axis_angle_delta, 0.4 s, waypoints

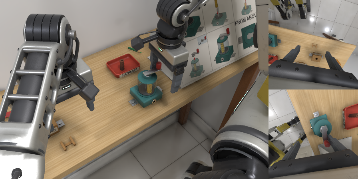R 332 -35 104, 1 0 -100, 93 -36 1, 94. L 392 246 160, 0 0 -100, 26 96 0, 86. Base. Camera 69 429 606, 43 -54 -73, -77 -63 1

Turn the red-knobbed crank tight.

right position: -0.2 0.0 0.1; gripper: 9.0
left position: -0.2 0.0 0.1; rotation: -0.06 -1.00 0.00 0.2
base: 0.0 0.0 0.0
